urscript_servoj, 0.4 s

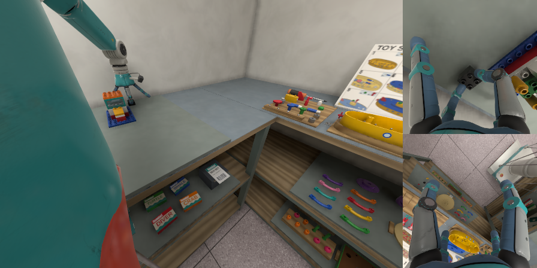R joints 72 73 -47 99 -83 107 133, 455 -361 299, 0 0 -100, 1 100 0, 126, tips 0 -73 123, 72 0 123, 0 72 123, -72 0 123. L joints 45 93 -101 51 -40 53 -146, 255 789 35, 1 1 -100, -11 -99 -1, 25, tips 0 19 122, 90 0 114, 0 -19 122, -92 0 112. Torso joints 463. Base. Head 52 34. Camera 131 69 274, 51 65 -57, 78 -62 0
servoj([1.2594, 1.2719, -0.8168, 1.7201, -1.4518, 1.8750, 2.3276]) # right
rq_move(0) # right
set_thumb([0.000, -0.073, 0.123]) # right
set_index([0.072, 0.000, 0.123]) # right
set_middle([0.000, 0.072, 0.123]) # right
set_ring([-0.072, 0.000, 0.123]) # right
servoj([0.7932, 1.6259, -1.7644, 0.8941, -0.6899, 0.9296, -2.5490]) # left
rq_move(205) # left
set_thumb([0.000, 0.019, 0.122]) # left
set_index([0.090, 0.000, 0.114]) # left
set_middle([0.000, -0.019, 0.122]) # left
set_ring([-0.092, 0.000, 0.112]) # left
set_torso([0.463])
set_base([0.000, 0.000, 0.0000])
set_head([0.9007, 0.6019])

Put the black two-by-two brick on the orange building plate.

servoj([1.2588, 1.2729, -0.8165, 1.7206, -1.4515, 1.8746, 2.3272]) # right
servoj([0.8131, 1.6502, -1.7646, 0.9165, -0.7100, 0.9412, -2.5272]) # left
rq_move(235) # left
set_thumb([0.000, -0.009, 0.102]) # left
set_index([0.085, 0.000, 0.118]) # left
set_middle([0.000, 0.018, 0.092]) # left
set_ring([-0.084, 0.000, 0.117]) # left
set_base([0.000, 0.000, -0.0004])
set_head([0.8990, 0.6021])
